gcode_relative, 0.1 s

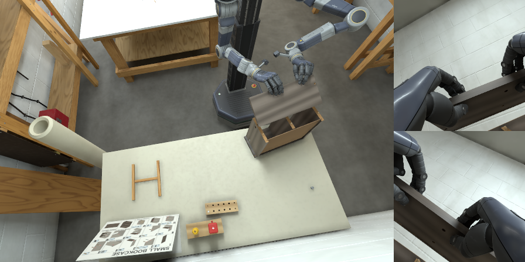R 567 -79 1163, 87 30 -40, 35 19 92, 8, tips 16 35 124, 21 59 126, 5 57 125, -12 54 121, -27 52 108. L 546 36 1166, 88 -27 -38, -41 -5 -91, 8, tips 15 -37 123, 24 -59 125, 6 -60 125, -10 -43 56, -22 -42 51. Base. Camera 1052 -531 2031, -40 2 -91, 22 97 -8

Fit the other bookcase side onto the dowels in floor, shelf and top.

T1 G91 G1 X2.8 Y1.5 Z-2.6 A0.1 B-1.0 C0.4 S0.0
T2 G91 G1 X2.8 Y1.2 Z-3.2 A0.4 B-1.4 C0.0 S0.0
